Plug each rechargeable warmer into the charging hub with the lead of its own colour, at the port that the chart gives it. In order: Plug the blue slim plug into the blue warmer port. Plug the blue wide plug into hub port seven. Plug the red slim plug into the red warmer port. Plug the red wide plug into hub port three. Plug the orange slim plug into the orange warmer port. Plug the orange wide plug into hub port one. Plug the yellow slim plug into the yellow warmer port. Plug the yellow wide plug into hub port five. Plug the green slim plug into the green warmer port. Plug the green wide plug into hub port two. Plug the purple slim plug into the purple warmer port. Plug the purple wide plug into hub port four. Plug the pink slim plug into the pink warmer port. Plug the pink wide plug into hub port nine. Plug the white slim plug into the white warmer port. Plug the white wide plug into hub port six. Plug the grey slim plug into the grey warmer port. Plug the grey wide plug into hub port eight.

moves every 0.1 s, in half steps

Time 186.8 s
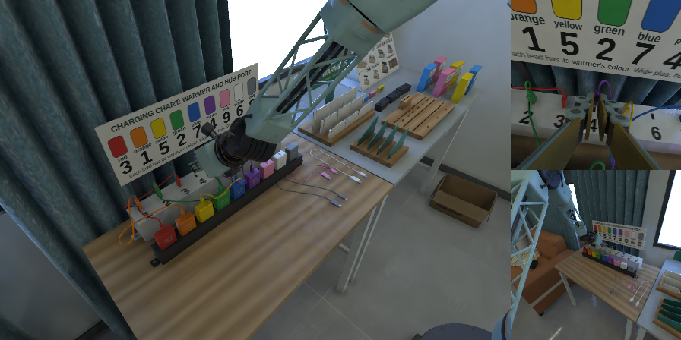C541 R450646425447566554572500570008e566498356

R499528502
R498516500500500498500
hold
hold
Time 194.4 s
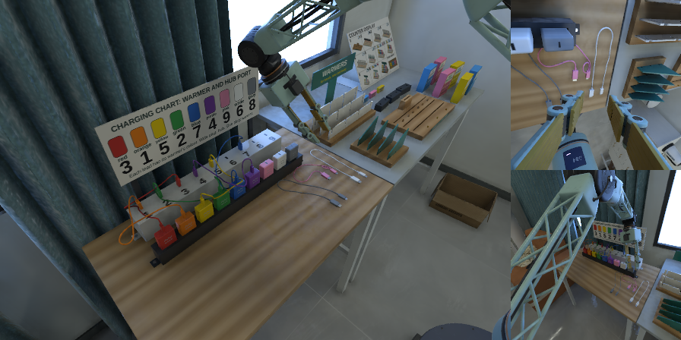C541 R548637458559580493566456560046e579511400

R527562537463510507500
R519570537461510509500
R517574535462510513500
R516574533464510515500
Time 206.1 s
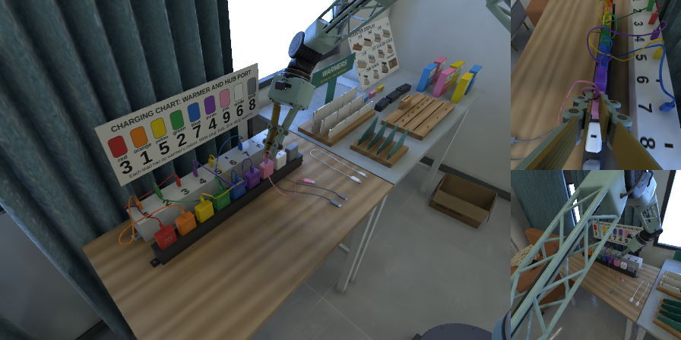C541 R508648445467580449431516570012e598508417

hold
hold
hold
hold
R500512500
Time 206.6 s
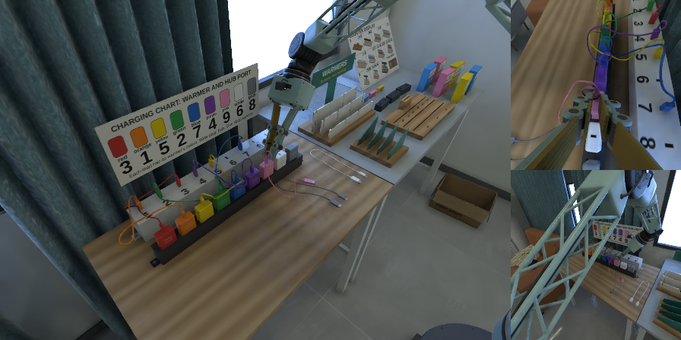C541 R508648445466579449431516570012e598509418

R500514500
R500516500
R500518500
hold
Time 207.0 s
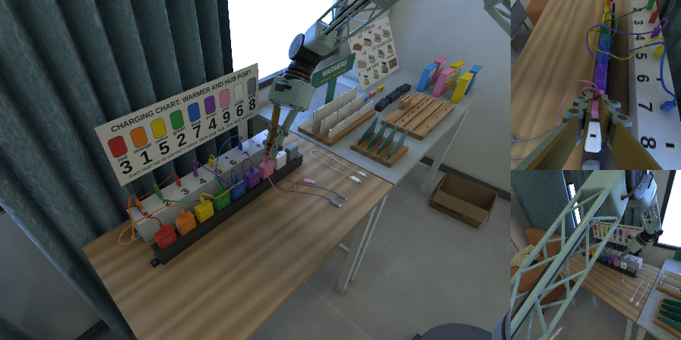C541 R508649445466579449431516570012e598510418

hold
hold
R500510498
R500506498
R500504498
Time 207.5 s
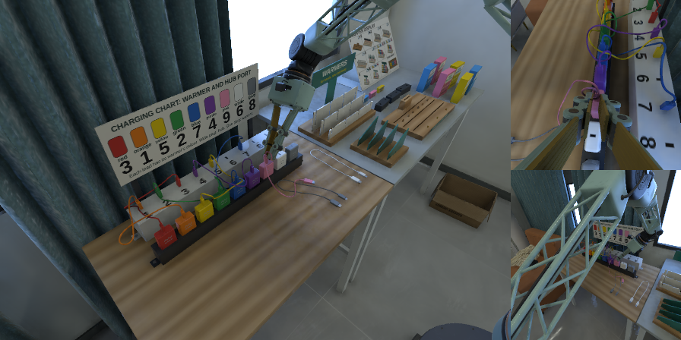C541 R508649445466579449431515571012e598509418

R500500500501500498513
hold
hold
hold
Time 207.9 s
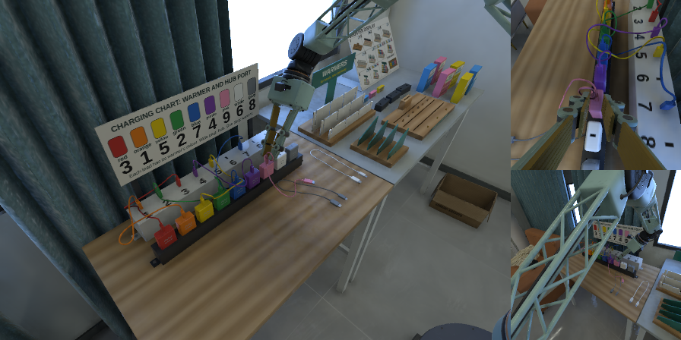C541 R508649445467580450431516571025e598509418

hold
R503492503
R507482511
R516462523
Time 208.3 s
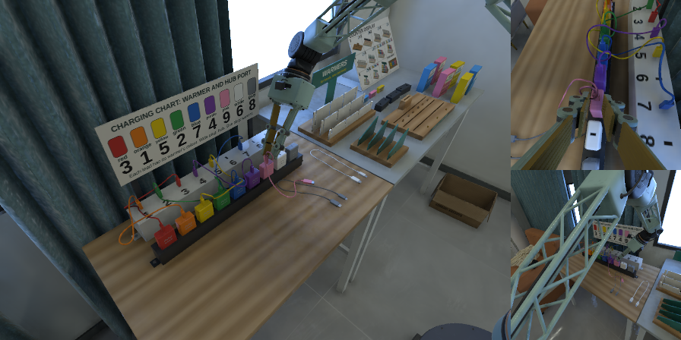C541 R509648446467580450431516571025e598508417

R522450532
R520450530
R515464521
R507484511
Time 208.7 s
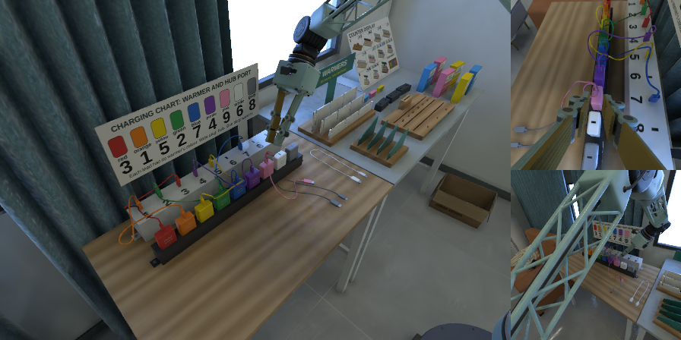C541 R513638452467580450431515571025e603505418

R503494505
hold
hold
R503496497501502496500
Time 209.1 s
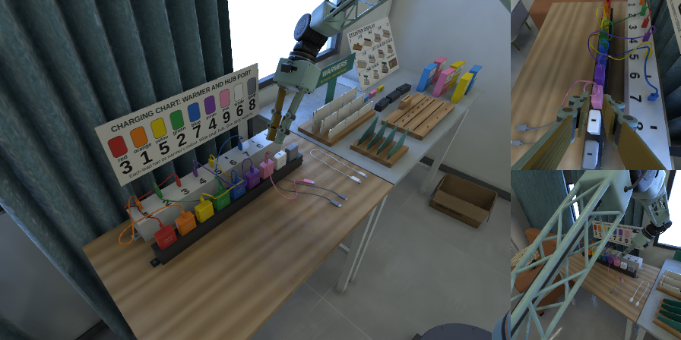C541 R513638452467580450431516571025e603505418

R509492494502506493500
R518482488505510486500
R525474486508516482500
R530468480510520475500
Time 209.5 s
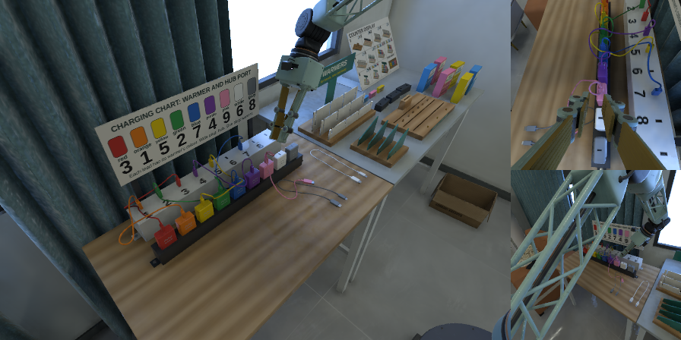C541 R516635450470584454438519576025e605498414

R534464479511522471500
R534468479513522468500
R535476481513522468521
R531490484513522468500
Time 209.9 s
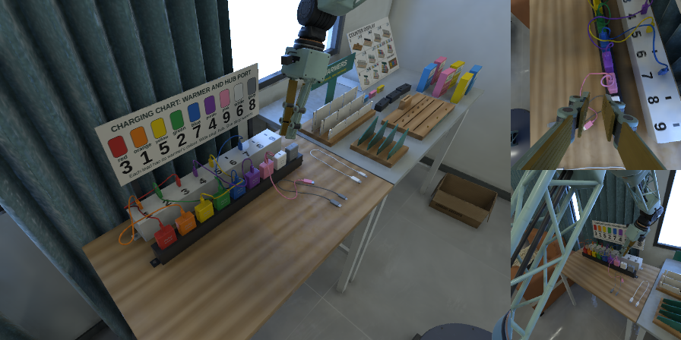C541 R523628447480592466456523587026e607487402

R526504490512522466500
R522516490510522467500
R521522495510522467500
R521524495512522466500
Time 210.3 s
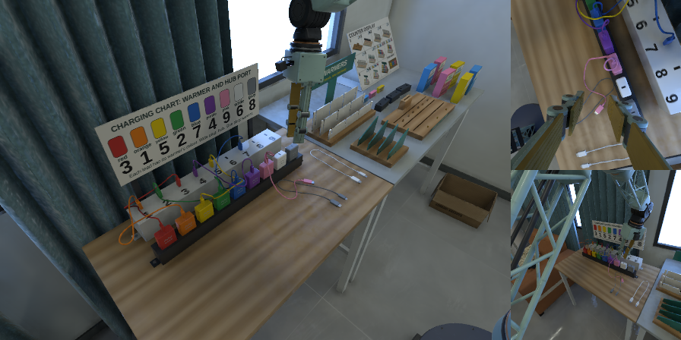C541 R529630445495597475476523594046e604485397

R521524495513522468500
R521526495513522468500
R521526495513522468500
R519530495513522468500
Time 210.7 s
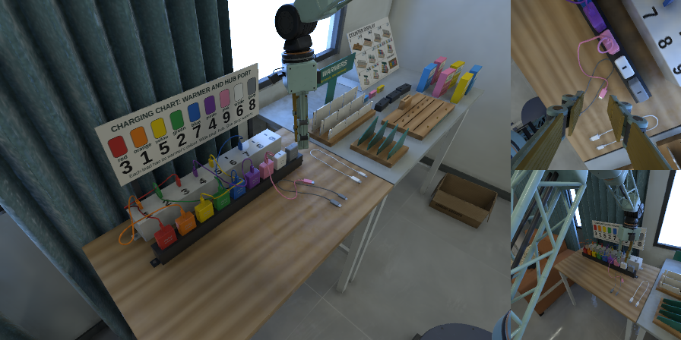C541 R533635444512598482496518598046e597488394

R519532495513522468500
R518546498513522468500
R516562496513522468500
R514572497511520471500
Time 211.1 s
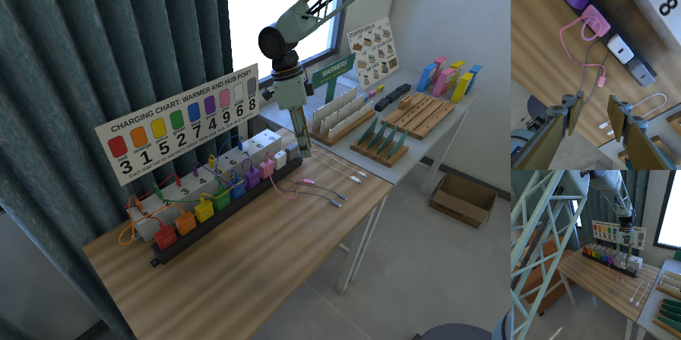C541 R537644443530595487516509598046e588497394

R510574498508518475500
R506558501508512482500
R506540499505508488500
R501518498
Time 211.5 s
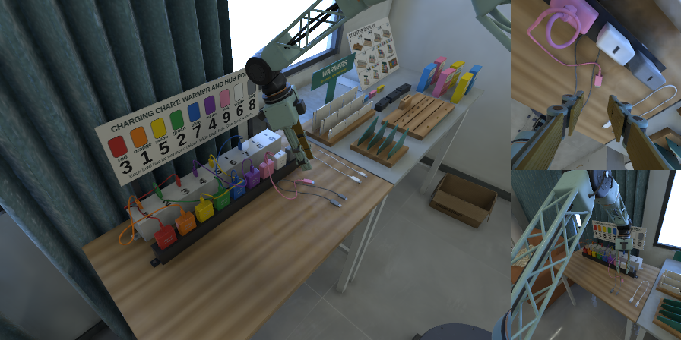C541 R538656443541590488527501596046e579509397

hold
hold
R500500500500500500500
R500500500
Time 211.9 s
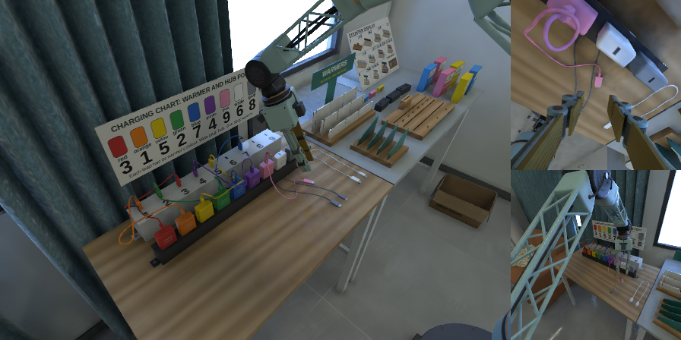C541 R538657443542590488527500596046e578509397

hold
R502502500500500500482
R502512500
R502528500500500502500
